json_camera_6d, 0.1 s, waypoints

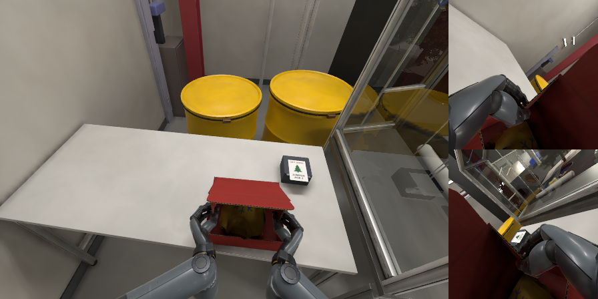R 180 216 659, -32 -56 77, 95 -13 29, 4, tips 17 37 123, 25 58 125, 6 57 124, -13 54 120. L -35 202 676, 54 -48 69, 84 28 -46, 4, tips 18 -39 123, 25 -59 125, 6 -59 124, -13 -52 121. Base. Head 7 46. Camera 769, 0 -70 -72
{"right": {"position": [0.180, 0.216, 0.659], "rotation": [0.061, -0.820, -0.569, 0.946, -0.134, 0.295], "gripper": 0.004, "thumb": [0.017, 0.037, 0.123], "index": [0.025, 0.058, 0.125], "middle": [0.006, 0.057, 0.124], "ring": [-0.013, 0.054, 0.120]}, "left": {"position": [-0.035, 0.202, 0.676], "rotation": [-0.022, -0.832, -0.555, 0.842, 0.284, -0.459], "gripper": 0.004, "thumb": [0.018, -0.039, 0.123], "index": [0.025, -0.059, 0.125], "middle": [0.006, -0.059, 0.124], "ring": [-0.013, -0.052, 0.121]}, "base": [0.000, 0.000, 0.000], "head": [0.119, 0.800]}

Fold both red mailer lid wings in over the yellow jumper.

{"right": {"position": [0.178, 0.218, 0.661], "rotation": [0.063, -0.823, -0.565, 0.941, -0.139, 0.307], "gripper": 0.000, "thumb": [0.020, 0.047, 0.120], "index": [0.024, 0.050, 0.122], "middle": [0.006, 0.052, 0.122], "ring": [-0.013, 0.054, 0.120]}, "left": {"position": [-0.034, 0.205, 0.678], "rotation": [-0.021, -0.834, -0.552, 0.836, 0.288, -0.467], "gripper": 0.001, "thumb": [0.019, -0.047, 0.120], "index": [0.024, -0.050, 0.121], "middle": [0.006, -0.055, 0.122], "ring": [-0.013, -0.052, 0.120]}, "base": [0.000, 0.000, 0.000], "head": [0.112, 0.801]}
